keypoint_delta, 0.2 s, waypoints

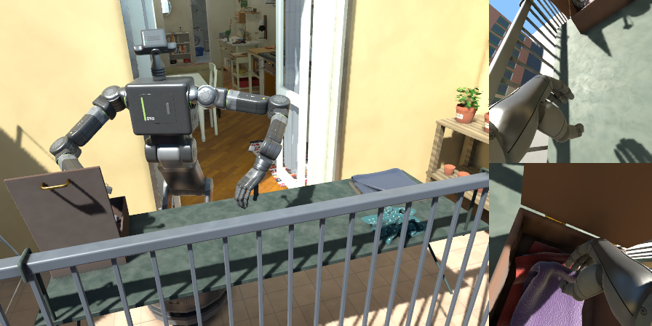R -613 784 1077, 1 96 28, -6 28 -96, 27, tips 15 26 124, 21 68 125, 4 67 125, -12 68 121, -28 70 109. L -17 702 1169, 1 100 0, 84 -1 55, 51, tips 15 -14 124, 21 -79 126, 4 -80 125, -12 -80 122, -28 -82 109. Base. Camera 1623, -2 42 91, 100 4 0

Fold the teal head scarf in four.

R502478509493506487499502477t500500500i500500500m500500500r500501500l500500500 L500500501497499497504499502t500500500i500500500m501500499r500500499l500500500 B500500500
